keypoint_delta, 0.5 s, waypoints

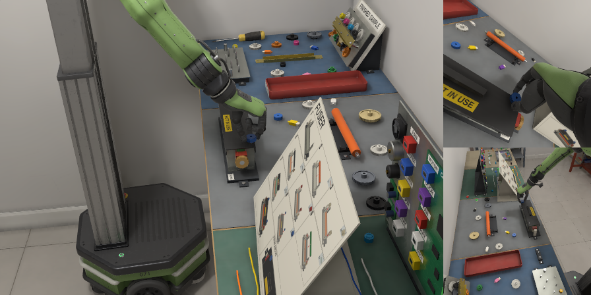R 28 744 1232, 0 100 0, 100 0 7, 8, tips 11 31 125, 19 65 126, 7 44 70, -10 41 63. Base. Camera 843, -3 53 85, 100 6 0

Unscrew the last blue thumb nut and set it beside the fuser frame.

R500500500508501500492501499t494512498i507489498m500500500r500500500 B500500500
